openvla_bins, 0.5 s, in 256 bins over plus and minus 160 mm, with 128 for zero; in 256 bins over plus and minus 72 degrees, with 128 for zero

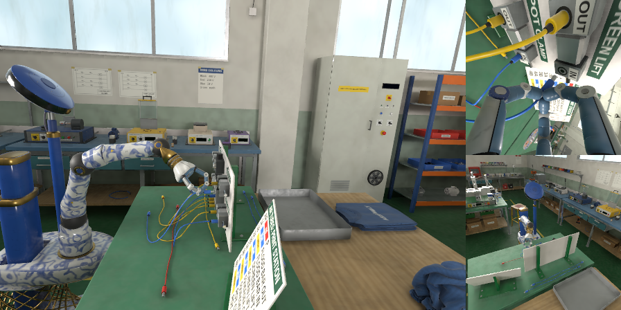R -112 142 1097, 71 69 -16, 40 -57 -72, 3, tips 0 -10 133, 7 4 130, -8 6 133. Base. Camera 647, 4 -97 -24

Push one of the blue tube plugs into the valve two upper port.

130 129 128 127 128 129 0 128 128 128 128 128 128 128 128 128 128 128 128
